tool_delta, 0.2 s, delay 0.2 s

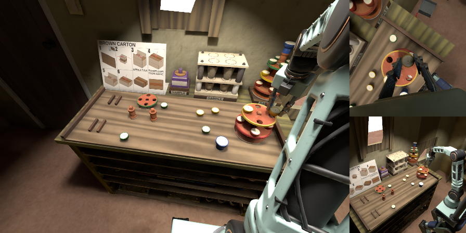R 417 418 465, 20 96 17, 65 0 -76, 39. Base. Head 8 45. Camera 606, 0 71 71, 100 0 0

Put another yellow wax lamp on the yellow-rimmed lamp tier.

R497499511500500500489 E500500
